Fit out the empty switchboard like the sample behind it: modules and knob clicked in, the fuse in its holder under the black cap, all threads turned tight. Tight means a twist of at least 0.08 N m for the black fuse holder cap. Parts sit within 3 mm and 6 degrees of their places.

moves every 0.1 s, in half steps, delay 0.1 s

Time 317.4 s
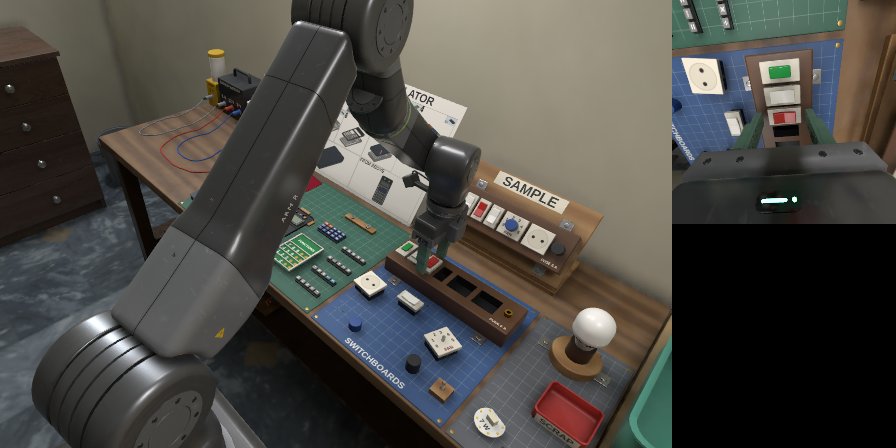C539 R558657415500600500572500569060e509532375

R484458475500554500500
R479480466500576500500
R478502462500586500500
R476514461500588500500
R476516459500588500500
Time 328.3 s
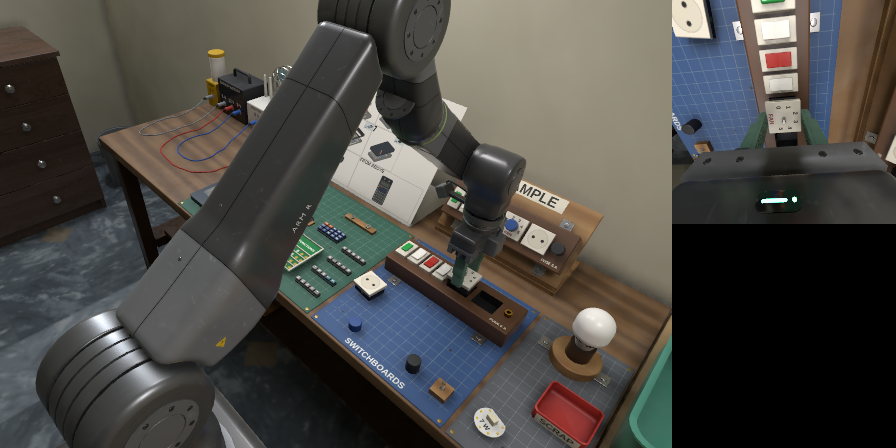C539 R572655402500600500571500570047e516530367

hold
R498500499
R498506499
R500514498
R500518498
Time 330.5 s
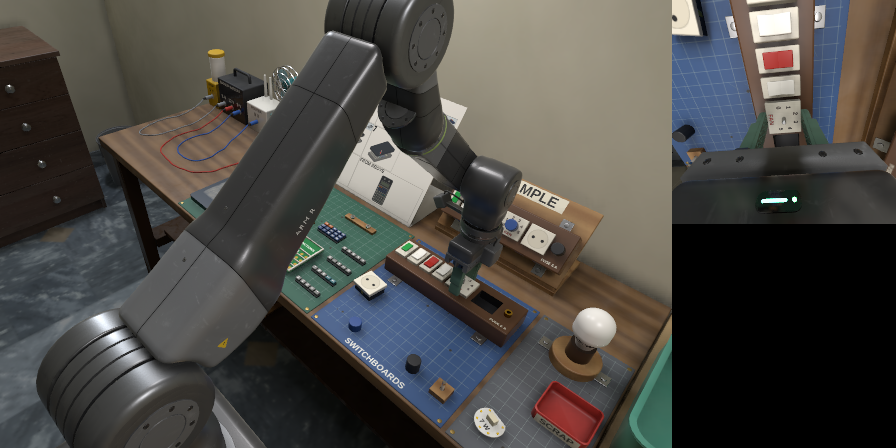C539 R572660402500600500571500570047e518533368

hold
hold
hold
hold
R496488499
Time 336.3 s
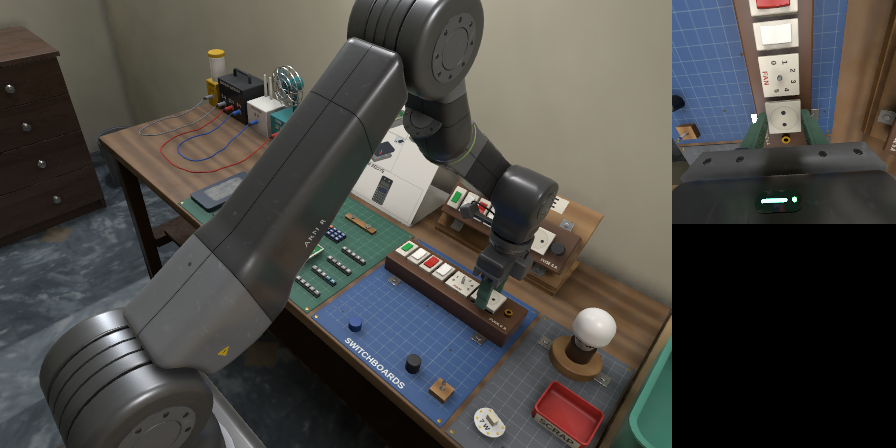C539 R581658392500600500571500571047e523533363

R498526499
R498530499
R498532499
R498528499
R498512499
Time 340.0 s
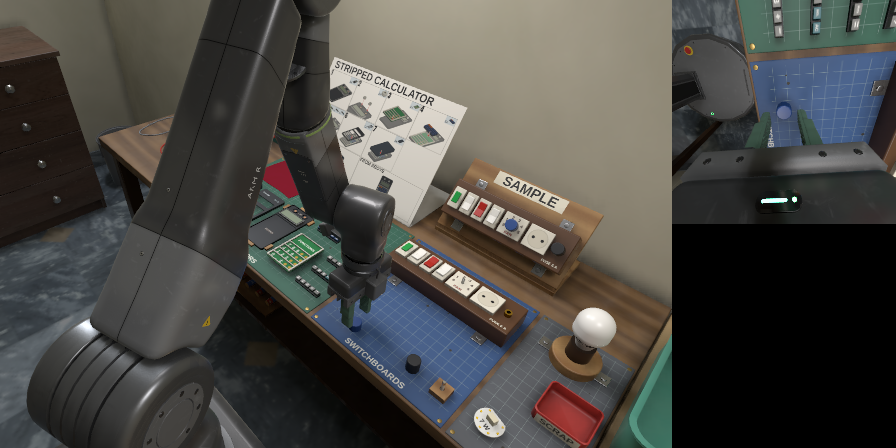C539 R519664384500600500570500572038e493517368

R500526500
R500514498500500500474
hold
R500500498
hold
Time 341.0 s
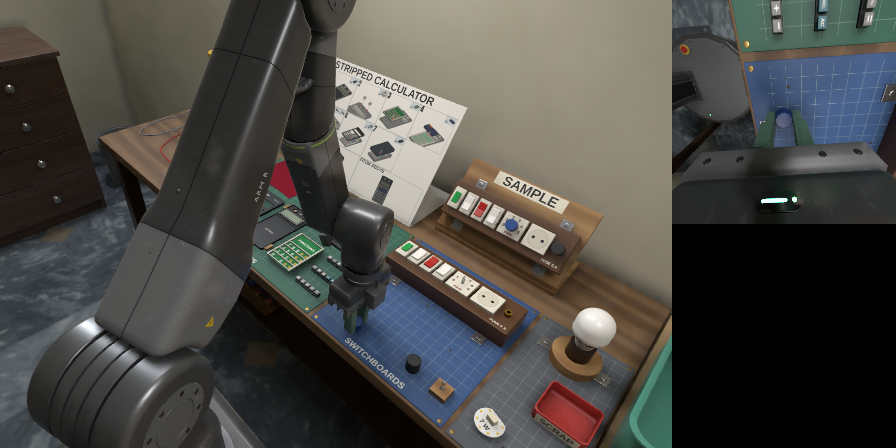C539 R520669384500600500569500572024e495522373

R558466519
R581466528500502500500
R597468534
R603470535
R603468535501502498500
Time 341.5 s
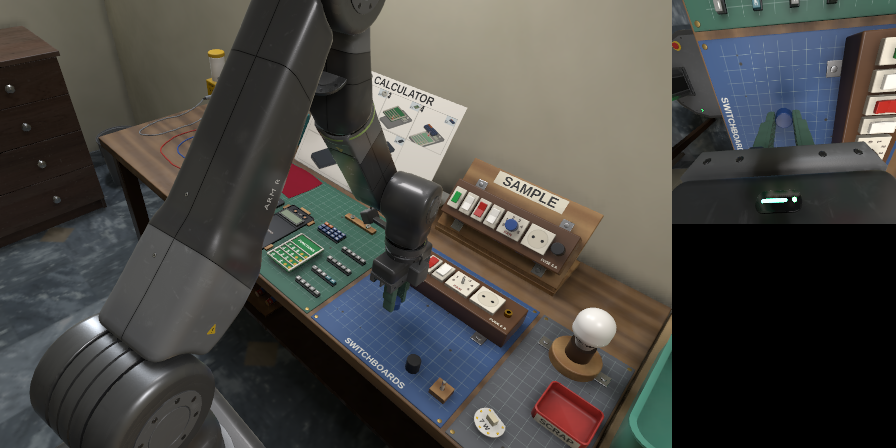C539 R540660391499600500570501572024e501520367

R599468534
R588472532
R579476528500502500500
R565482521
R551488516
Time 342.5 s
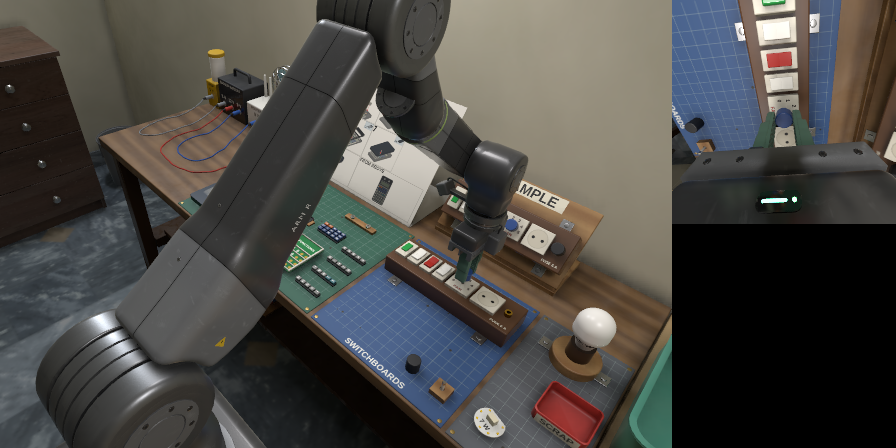C539 R572653402500600500571500570024e516529366

hold
R498502499
R498506499
R498512499
R498516499
hold
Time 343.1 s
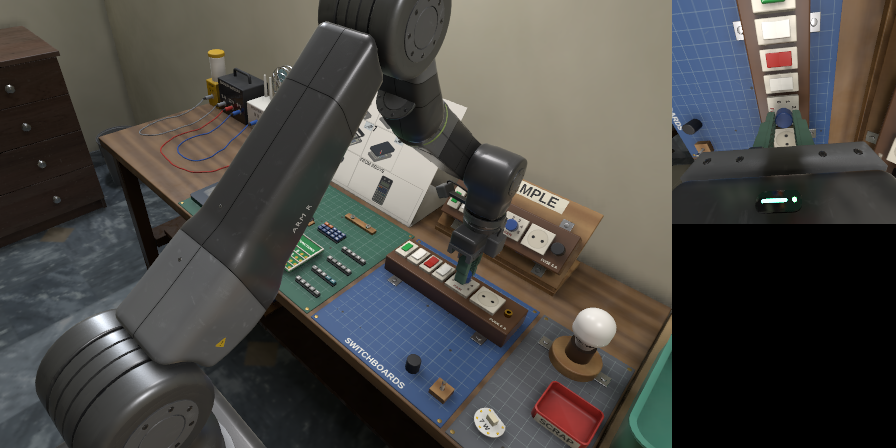C539 R572655402500600500571500570024e516530367

hold
hold
hold
R500508500
R500518500
R500524498
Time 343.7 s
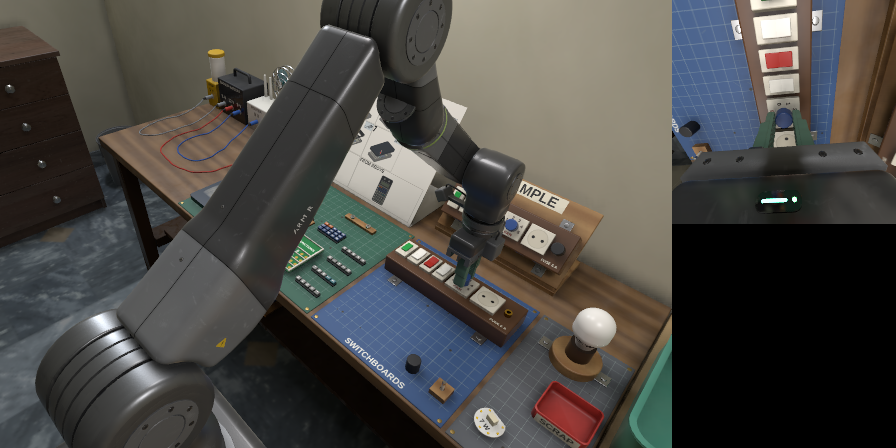C539 R571657402500600500571500570024e517532368

R498530499
R498532499
R498528499
R498510499
R498494499
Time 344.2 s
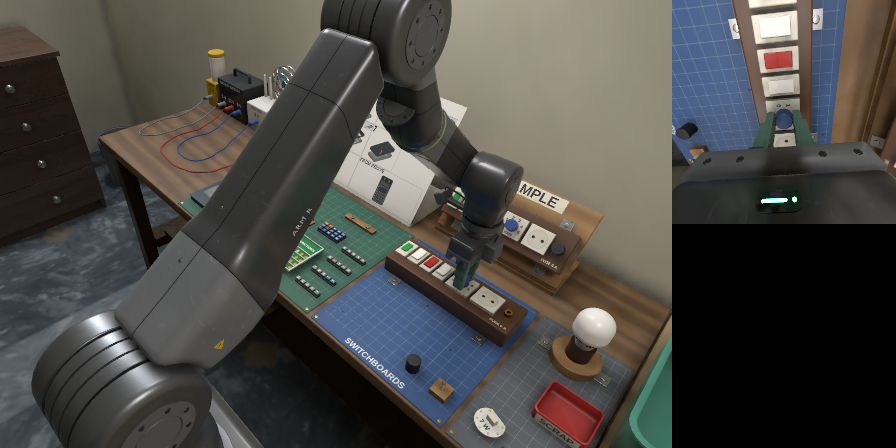C539 R571658402500600500571499570024e517533368

R498490499
hold
hold
R500490498500500500513
hold
hold
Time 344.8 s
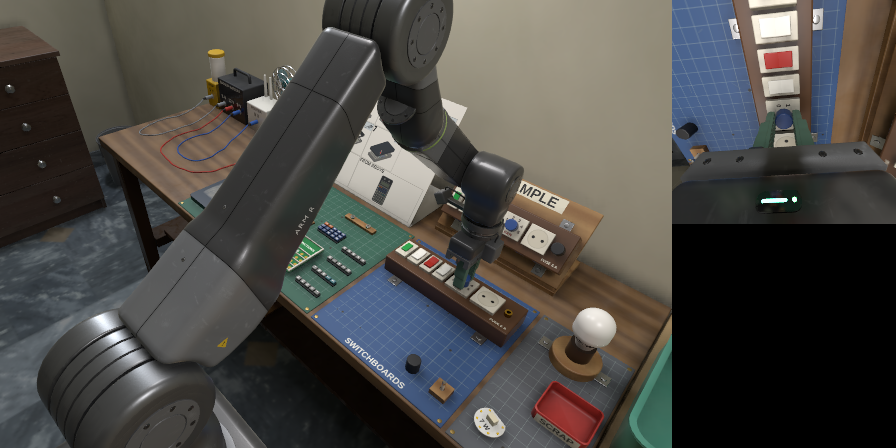C539 R571658402500600500571500570024e517532368

hold
R498500499
hold
R498488499500500500488
R497464497
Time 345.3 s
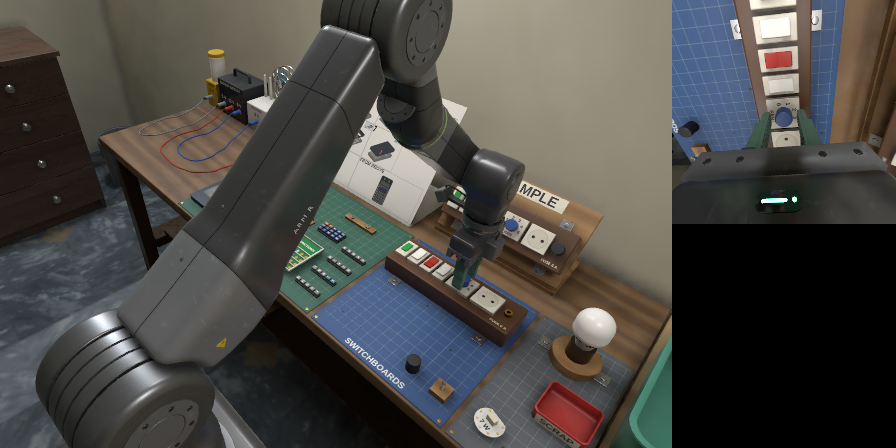C539 R572657402500600500571500570037e517531367

R491452480
R481458447
R472480416
R465504399
R464520393
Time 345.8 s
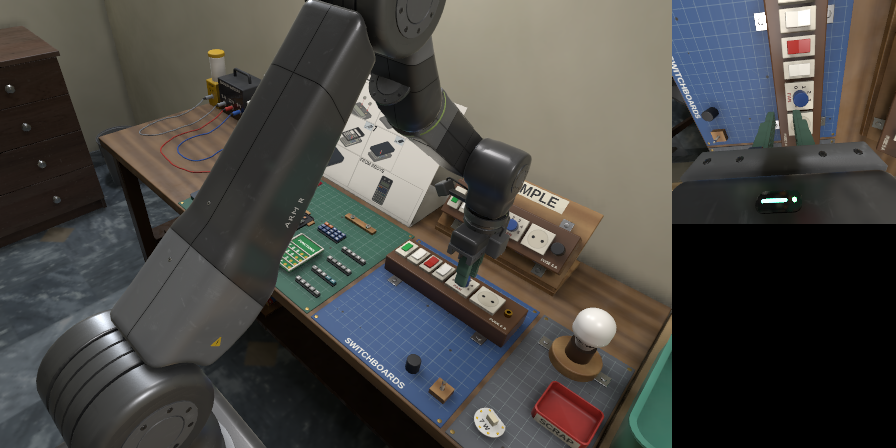C539 R568648392500600500571499570025e513522360

R464524392
R462524394
R464522402
R469520415
R474518428
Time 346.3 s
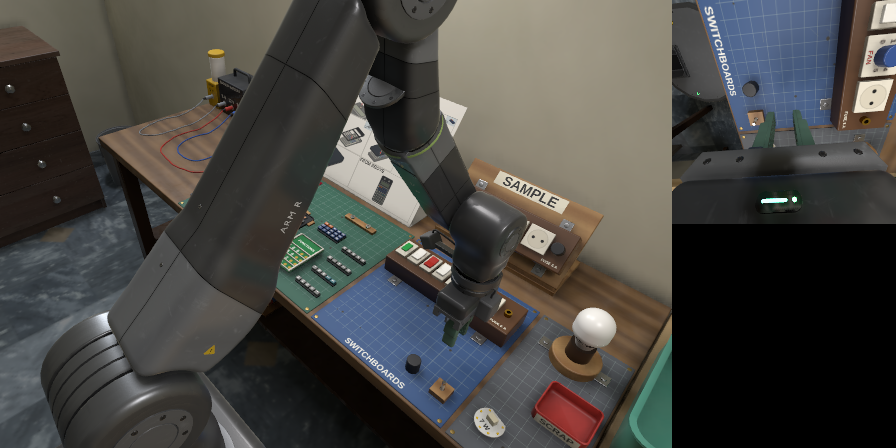C539 R558654364500600501571499570025e513516349

R481518445
R487520464
R491516481
R496506491
hold
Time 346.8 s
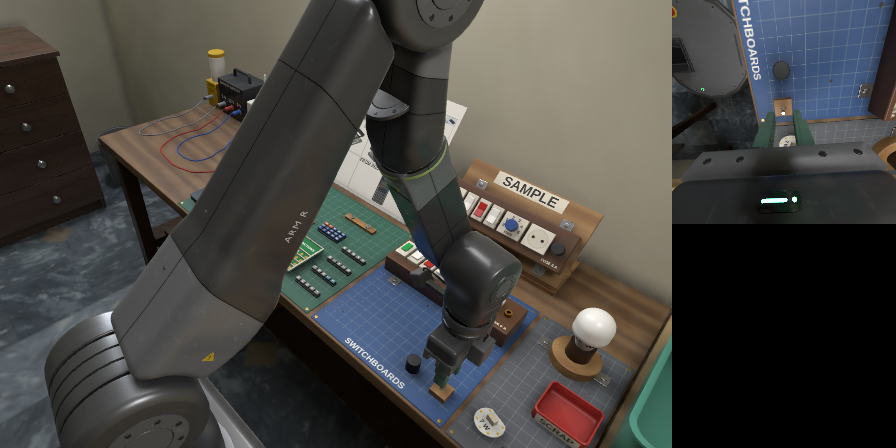C539 R554660351500600500571500570025e517516345

hold
R498498500
hold
hold
R496500501
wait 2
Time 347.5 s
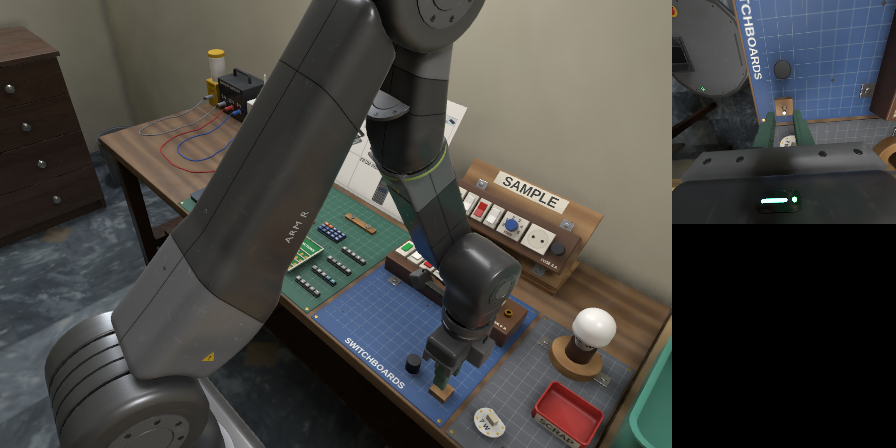C539 R554660351500600500571500570025e517516345

hold
R500512500
R500524500
R500522500
R498512499500500500482
R498506499
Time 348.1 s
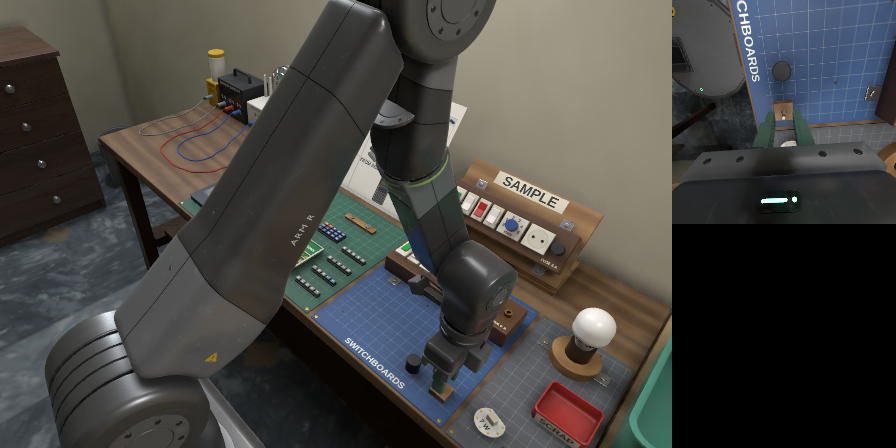C539 R554664351500600500571500570025e519519347

hold
hold
R498496499
R498486499
R500474502500500500497
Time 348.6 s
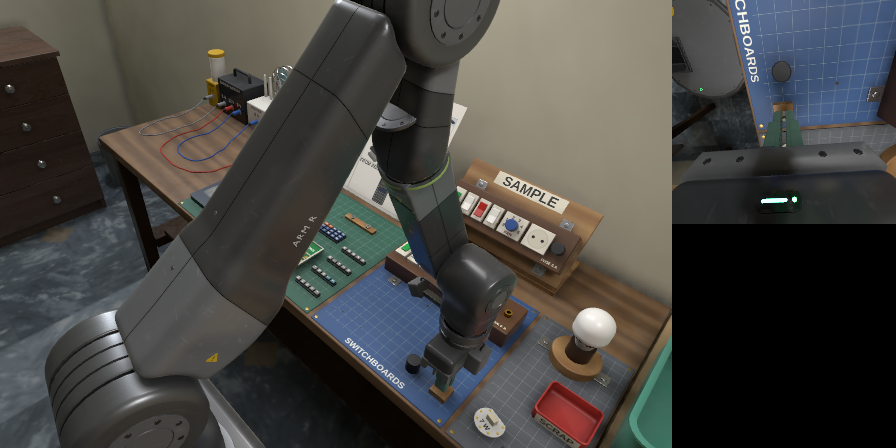C539 R554664351500600500571500570005e520520347

R512468514
R527466528
R551470549500500500508
R570474567
R581476579
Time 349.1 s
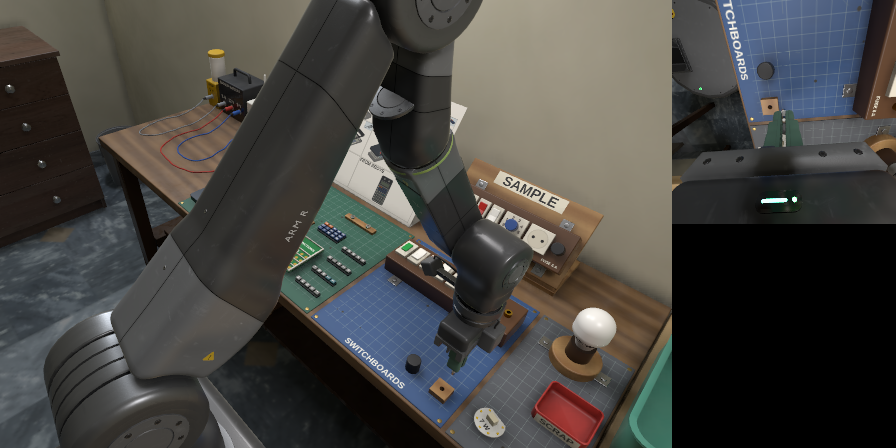C539 R560657357500600500571500570005e517517346

R581476581
R575478572
R567480564
R554486555
R543492543
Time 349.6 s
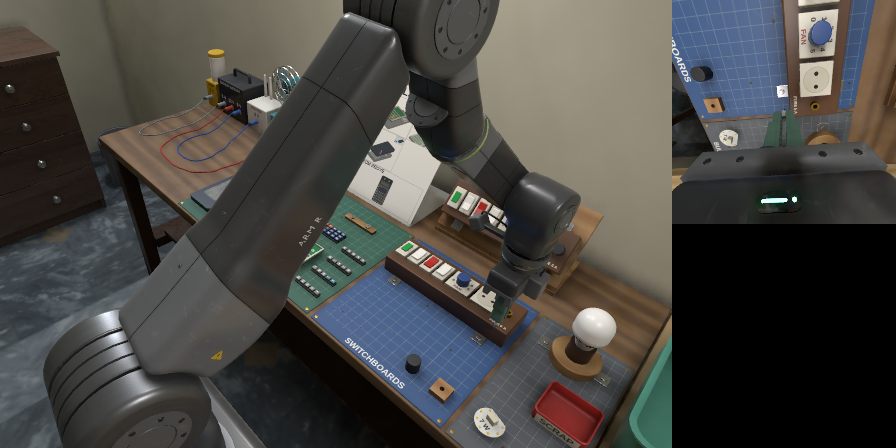C539 R581651377500600500571500570005e522525353

R530500530
R516506517
R506506507
hold
hold
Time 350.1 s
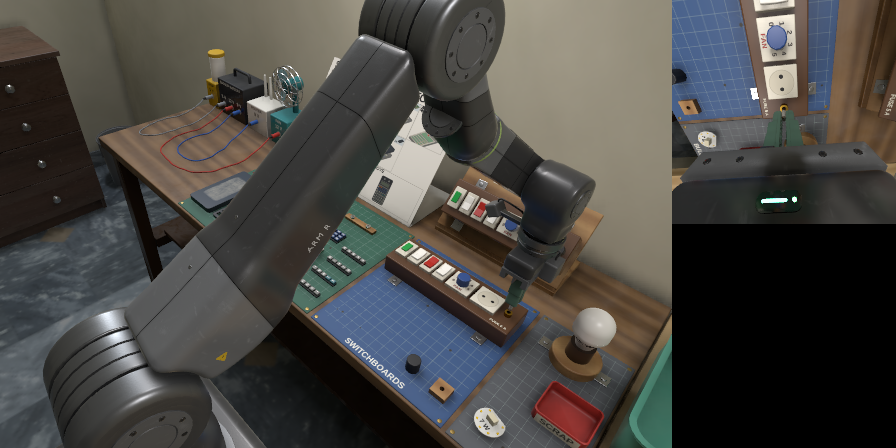C539 R589651385500600500571500570005e526531357

hold
hold
R498502499
R498506499
R498508499
R498510499
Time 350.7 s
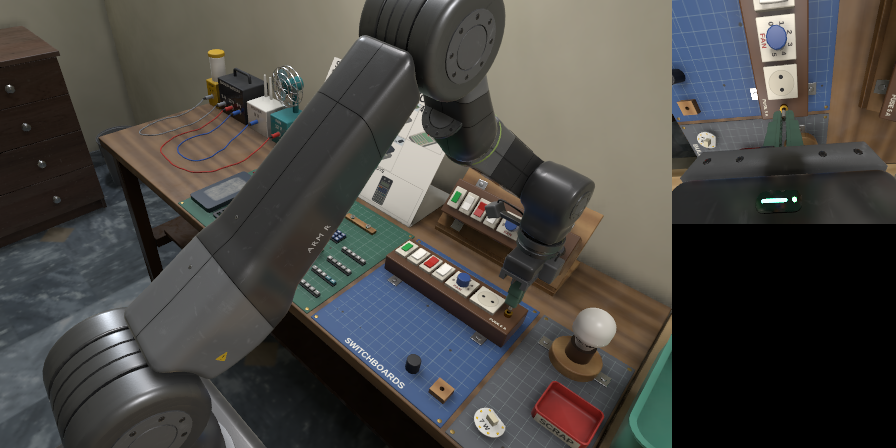C539 R589652385500600500571500570005e526531357

hold
hold
hold
R498510499
R498522499
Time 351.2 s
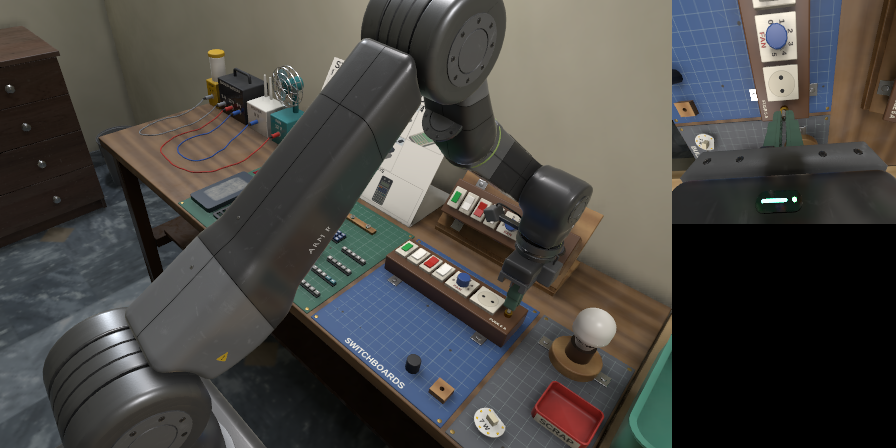C539 R589654385500600500571500570005e526532357

R500522500
R500514500
R498506499
R498502499
hold
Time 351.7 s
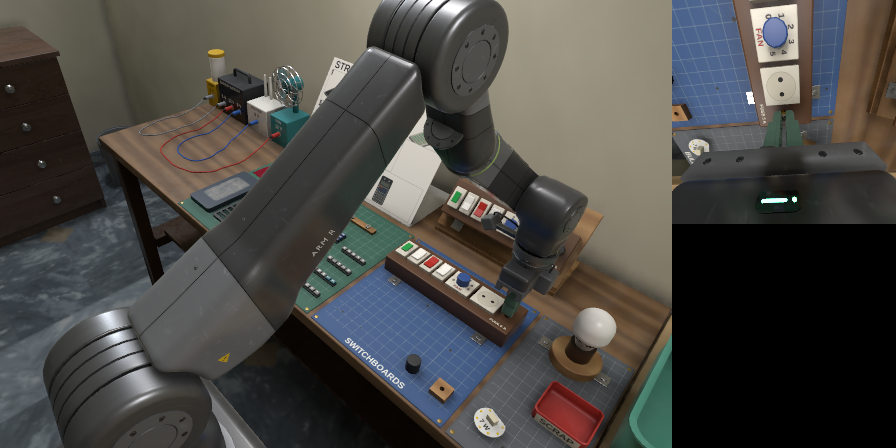C539 R589658385500600500571500570005e528534358

hold
R498500500500500500515
hold
hold
hold
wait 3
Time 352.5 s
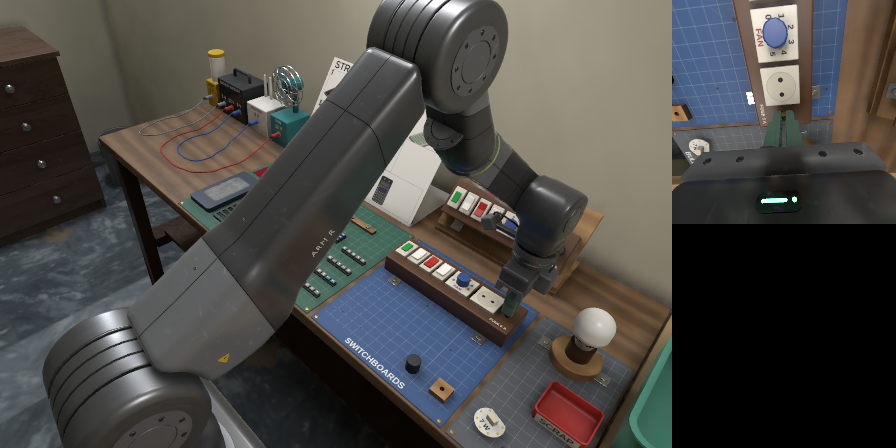C539 R589658385500600500571500570005e528534359

hold
R497482497500500498518
R495458497
R472454486500498500500
R432476465500492500500
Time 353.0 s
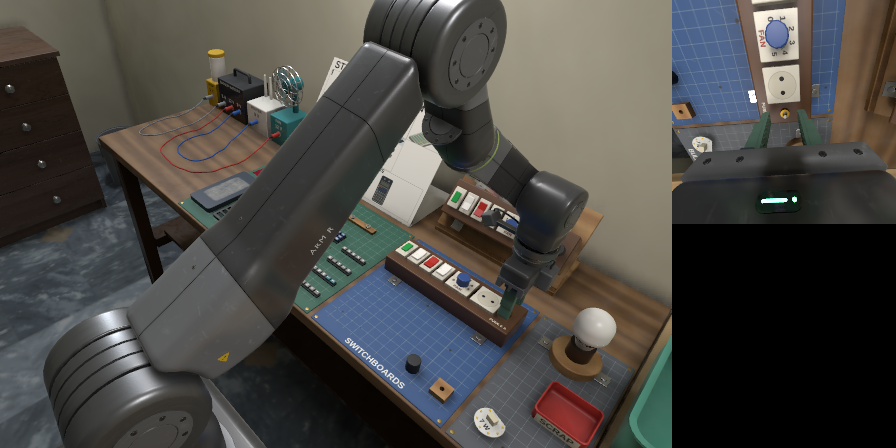C539 R588654384500600500571500570038e526532358

R399500450500488500500
R388512445500486500500
R388516445500486500500
R393518448500488500500
R402516452500490502500
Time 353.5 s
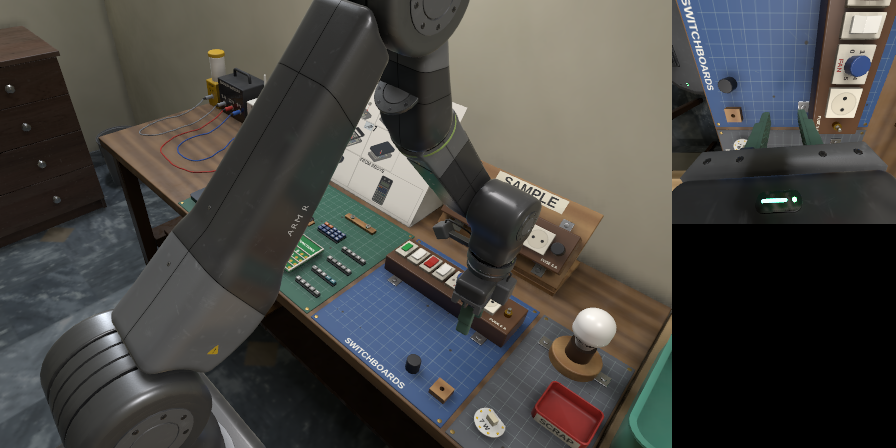C539 R564654372501600500563499577038e515519353

R418512458500490502500
R439514469500492500500
R458518481
R477516489498498500500
R490508494
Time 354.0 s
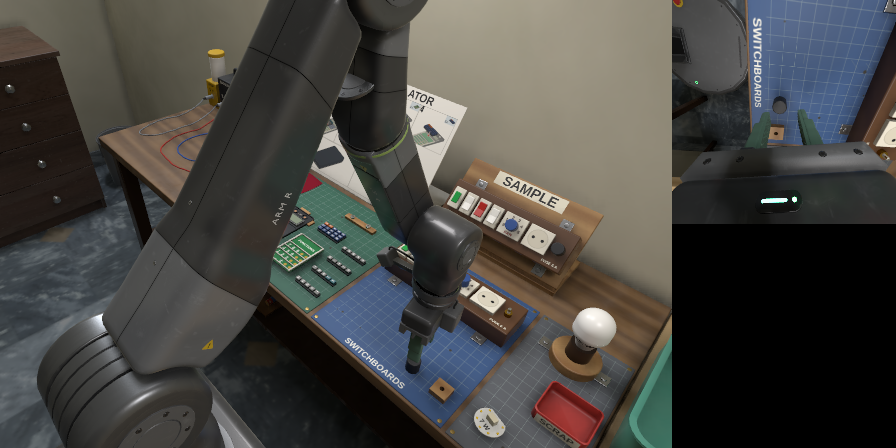C539 R544659363501600501557499582038e509515352

hold
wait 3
R500500498
hold
R500498498
R500498498
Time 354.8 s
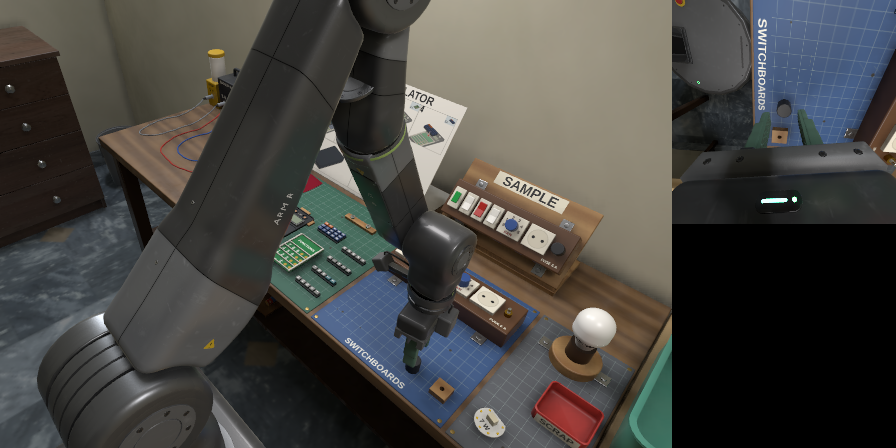C539 R543660362500600500557500582038e509516353

hold
hold
R500506498500484500500
R500516500500472500500
R500528500500478500500
R498534499
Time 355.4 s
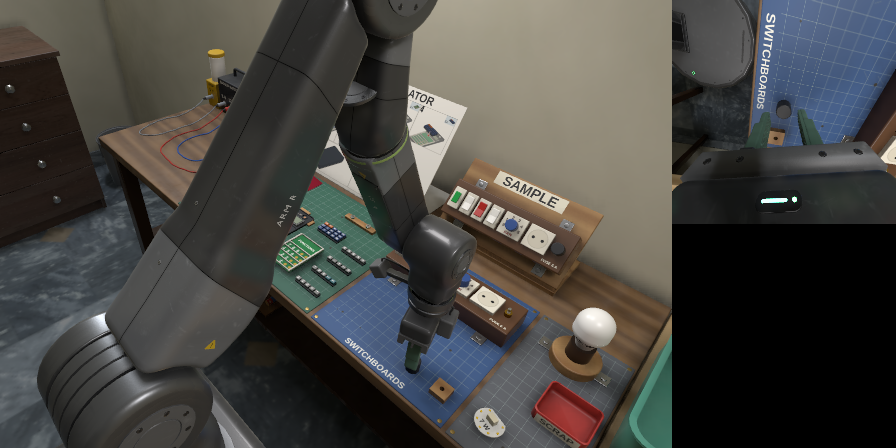C539 R544662362500600500546500589038e511517354

R498528499
R498516499502500500474
hold
hold
hold
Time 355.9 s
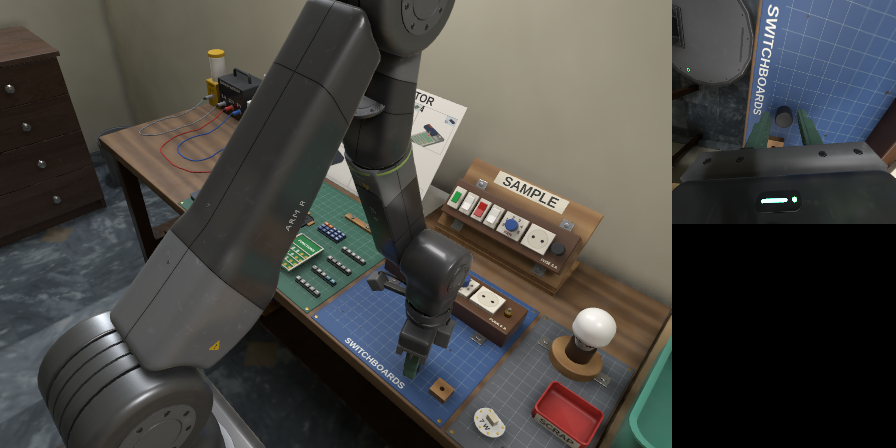C539 R543668362500600500545499590038e514521357

hold
hold
R502498501
R516484508500492500500
R537468518500480500500
R565462532500468500500
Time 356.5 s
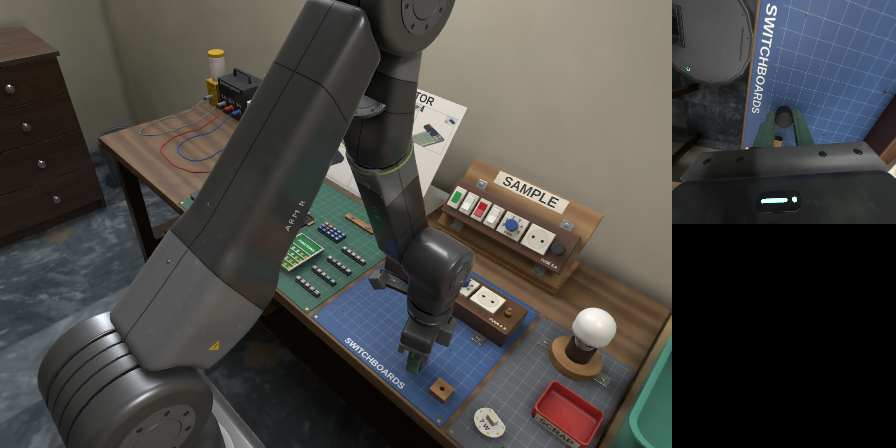C539 R545666363500600500543500591024e514521357

R589462544500456500500
R603464551500450500500
R605462551500448500500
R598466548500450500500
R588470542500456498500
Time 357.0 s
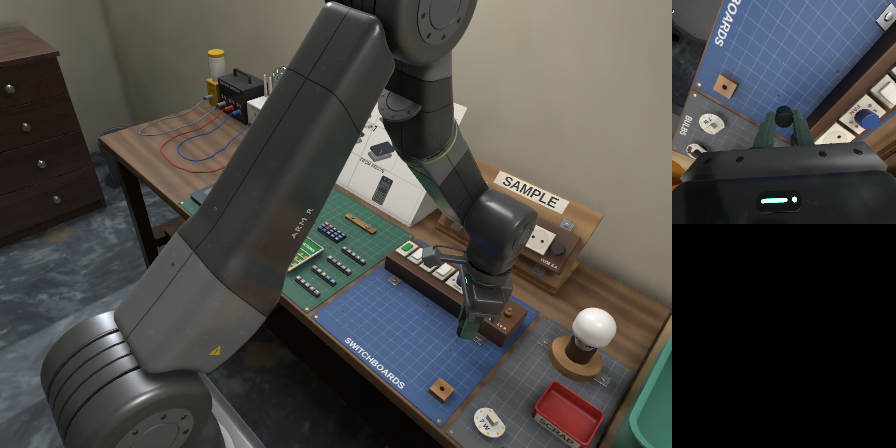C539 R569656375499600500503500600024e519523354

R572476536501464498500
R558482529502470500500
R540494519500480500500
R523504511500488498500
R509506504
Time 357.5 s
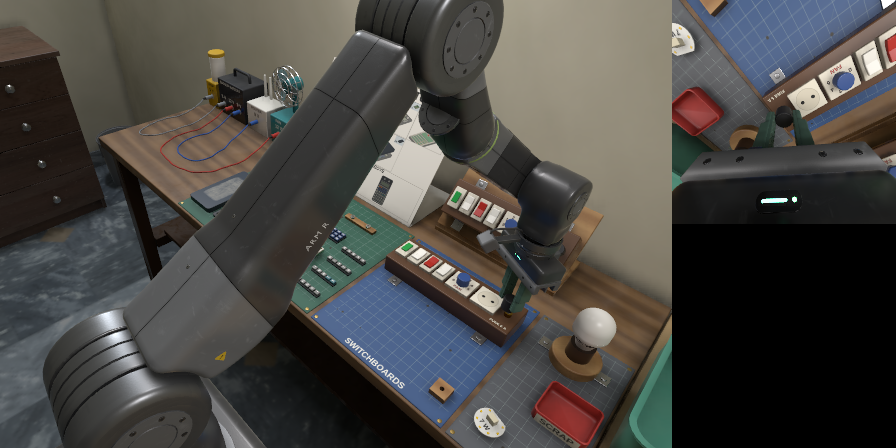C539 R588651384499600500472500596024e525530356

hold
hold
hold
R496500501
R496504501
R498512500
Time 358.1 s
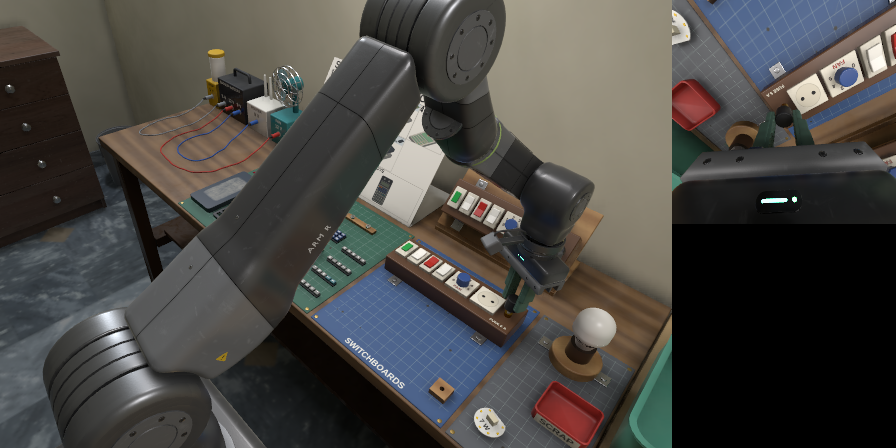C539 R589652384500600500470500595024e526531357

R498518499
R498520499
R498516499500506500500
R500508500500546500500
R500504500500588500500
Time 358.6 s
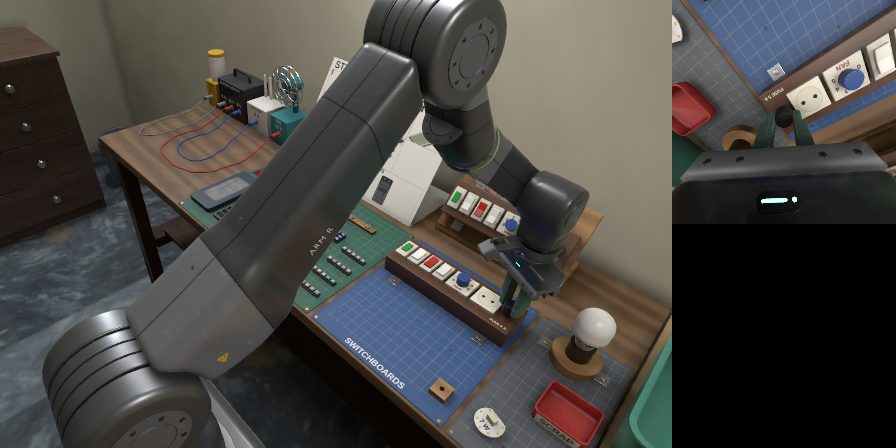C539 R589656385500600500471500596024e527533358

R498502499502608500500
R498502499500612500500
R498502499500612500500
R498502499500612500500
R498502499500612500500
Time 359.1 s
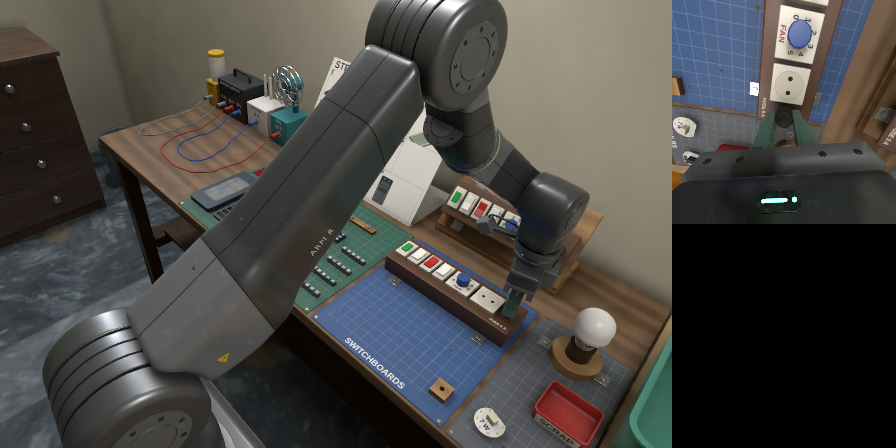C539 R589657385500600500560500580024e528534358

R498502499500612500500
R498502499500612500500
R498502499500612500500
R498502500500612500500
R498502500500612500500
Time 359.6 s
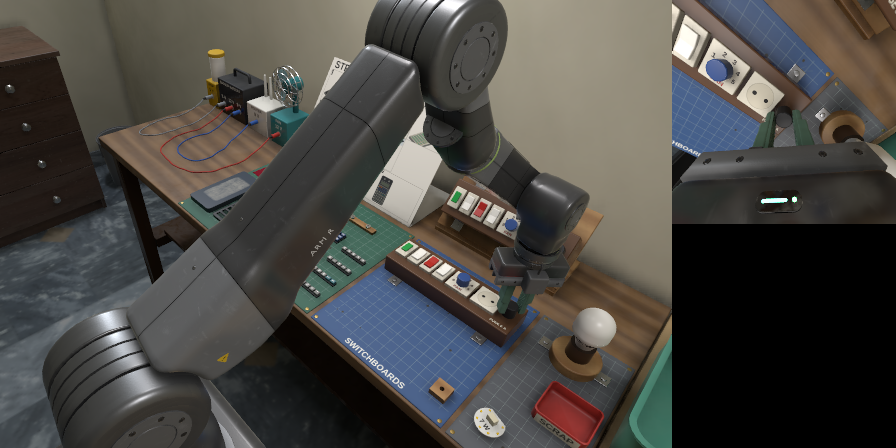C539 R589657384500600500599500489024e528534358

R498502500500612500500
R498502499500612500500
R498502499500612500500
R498502499500612500500
R498502499500612500500
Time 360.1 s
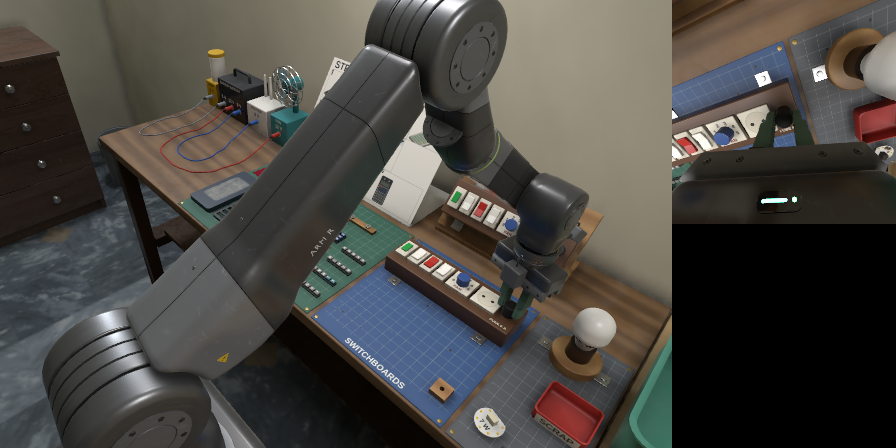C539 R589657385500600500541500409024e528534358

R498502500500612500500
R498502500500612500500
R498502499500614500500
R498502499500614500500
R498502499500612500500
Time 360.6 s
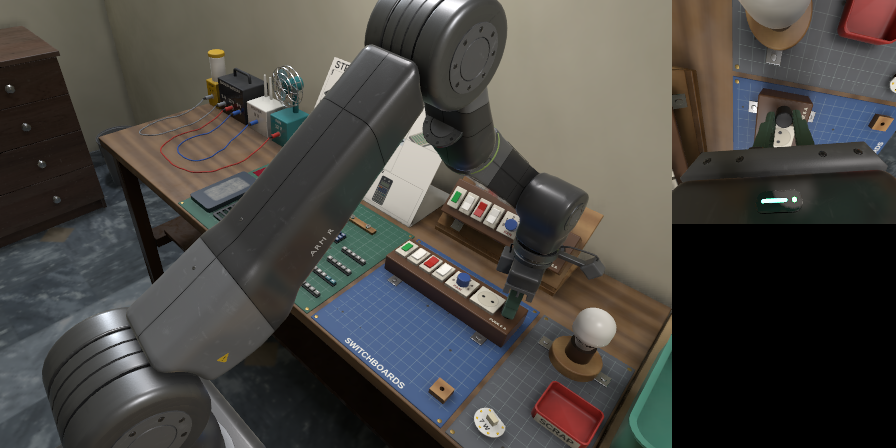C539 R589657385500600500442500419024e528534358

R498502499500612500500
R498502499500612500500
R498502499500612500500
R498502499500608500500
R498502499500586500500
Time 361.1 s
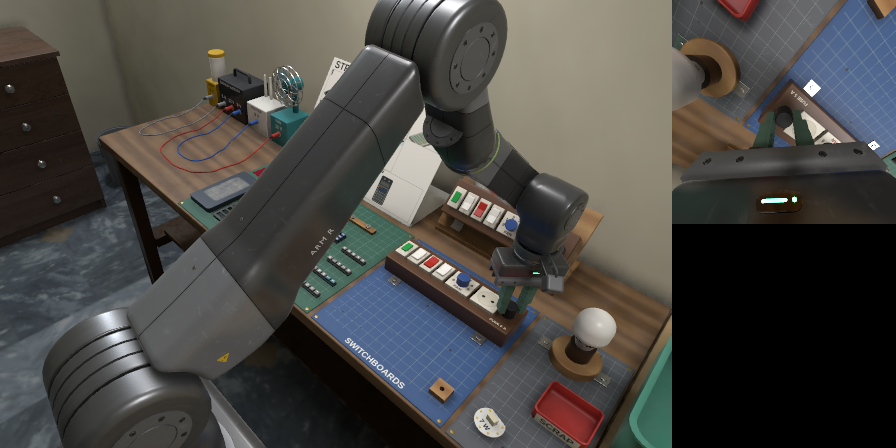C539 R589657385500600500400500509024e528534358

R498502499500560500500
R498502499500534500500
hold
hold
R498502499500500500510
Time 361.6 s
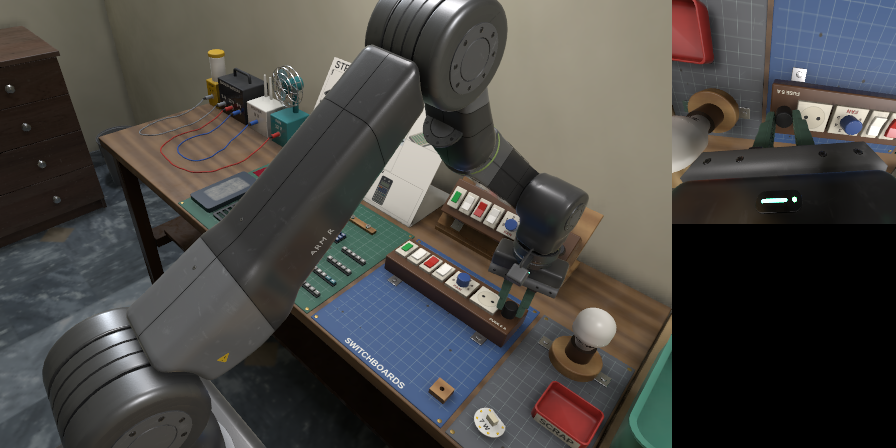C539 R589657385500600500416500554024e528534358

R498502499500500500509
hold
hold
hold
hold
R498498500500492500500
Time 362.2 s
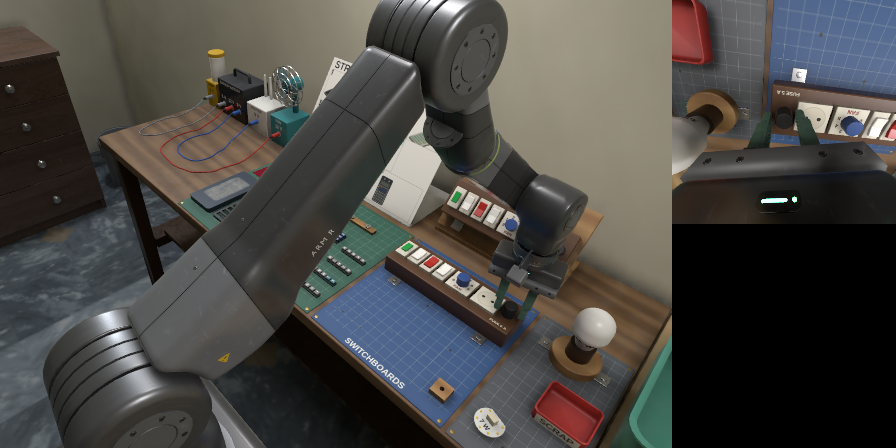C539 R589658385500600500416500554033e528534358

R498496500500456500500
R498496499500416500500
R498496499500398500500
R500498498500394500500
R500498500500392500500
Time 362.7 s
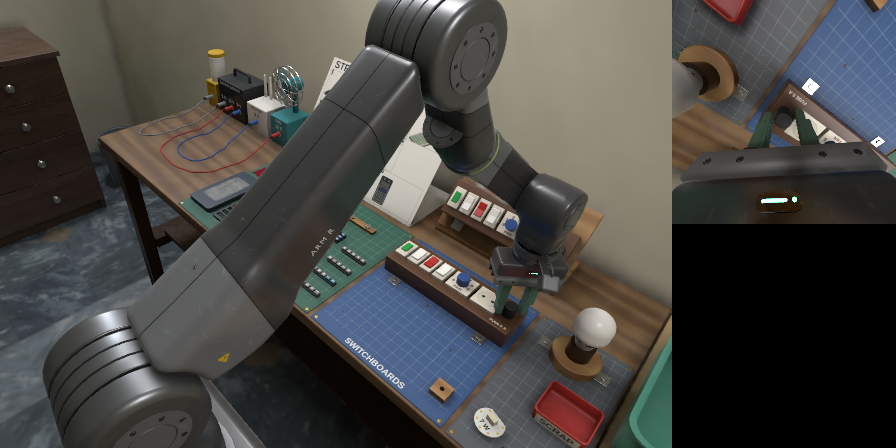C539 R589657385500600500400500495033e528534358

R498498500500394500500
R498498499500394500500
R498498499500394500500
R498498499500394500500
R498498500500392500500
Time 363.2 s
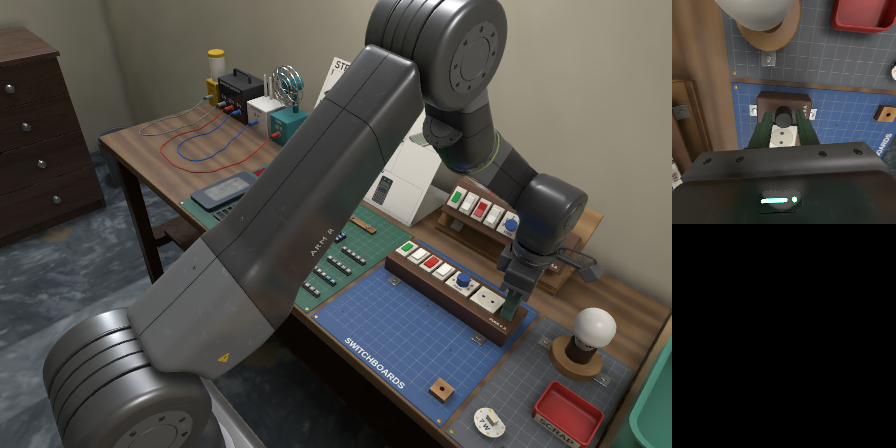C539 R589657385500600500450500413033e527534358

R500498500500392500500
R500498498500394500500
R498498499500394500500
R498498499500394500500
R498500500500394500500
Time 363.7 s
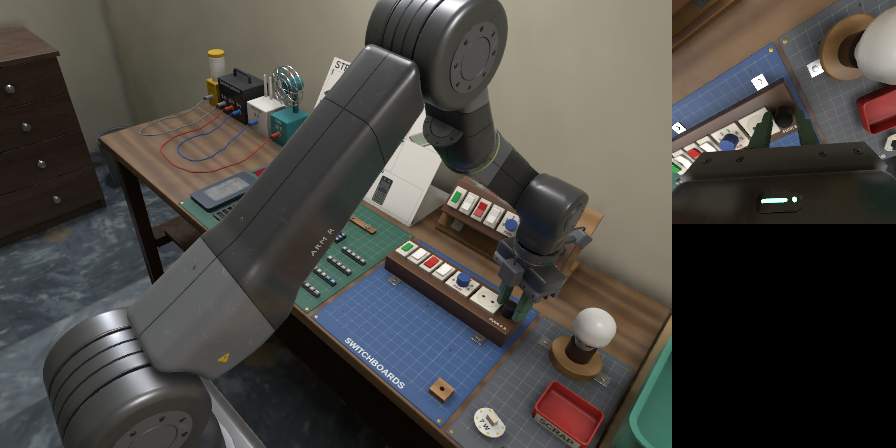C539 R589657385500600500546500411033e527534358

R500500498500394500500
R498498499500392500500
R498498499500392500500
R498498500500394500500
R500498500500398500500
